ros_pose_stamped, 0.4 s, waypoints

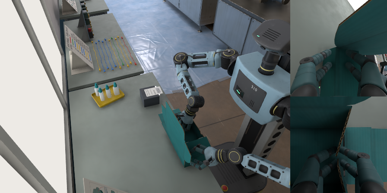R 419 -104 802, 37 -1 -93, 0 -100 1, 0, tips 19 -9 129, 19 7 128, -19 9 128, -19 -7 127. L 459 127 873, 59 -55 -58, 0 -73 69, 34, tips 19 25 131, 19 -25 132, -19 -25 131, -19 26 131. Base. Camera 805 597 1820, -19 -71 -68, -95 31 -6
right_pose: {position: {x: 0.4194, y: -0.1042, z: 0.8022}, orientation: {x: 0.982, y: 0.000, z: 0.191, w: 0.006}}
right_gripper: {position: 0.0000}
right_thumb: {thumb_x: 0.0188, thumb_y: -0.0090, thumb_z: 0.1290}
right_index: {index_x: 0.0186, index_y: 0.0066, index_z: 0.1283}
right_middle: {middle_x: -0.0186, middle_y: 0.0088, middle_z: 0.1277}
right_ring: {ring_x: -0.0186, ring_y: -0.0065, ring_z: 0.1274}
left_pose: {position: {x: 0.4595, y: 0.1267, z: 0.8730}, orientation: {x: 0.883, y: 0.114, z: 0.291, w: 0.351}}
left_gripper: {position: 0.0340}
left_thumb: {thumb_x: 0.0188, thumb_y: 0.0248, thumb_z: 0.1312}
left_index: {index_x: 0.0186, index_y: -0.0254, index_z: 0.1315}
left_middle: {middle_x: -0.0186, middle_y: -0.0252, middle_z: 0.1311}
left_ring: {ring_x: -0.0186, ring_y: 0.0261, ring_z: 0.1312}
base: {forward: 0.0000, left: 0.0000, turn_left: 0.000}

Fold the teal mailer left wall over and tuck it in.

right_pose: {position: {x: 0.4203, y: -0.1042, z: 0.7976}, orientation: {x: 0.986, y: 0.000, z: 0.166, w: 0.003}}
right_thumb: {thumb_x: 0.0188, thumb_y: 0.0070, thumb_z: 0.1200}
right_index: {index_x: 0.0186, index_y: -0.0174, index_z: 0.1133}
right_middle: {middle_x: -0.0186, middle_y: -0.0153, middle_z: 0.1137}
right_ring: {ring_x: -0.0186, ring_y: 0.0154, ring_z: 0.1134}
left_pose: {position: {x: 0.4586, y: 0.1184, z: 0.8623}, orientation: {x: 0.915, y: 0.086, z: 0.308, w: 0.245}}
left_index: {index_x: 0.0186, index_y: -0.0255, index_z: 0.1315}
left_middle: {middle_x: -0.0186, middle_y: -0.0254, middle_z: 0.1311}
left_ring: {ring_x: -0.0186, ring_y: 0.0278, ring_z: 0.1320}
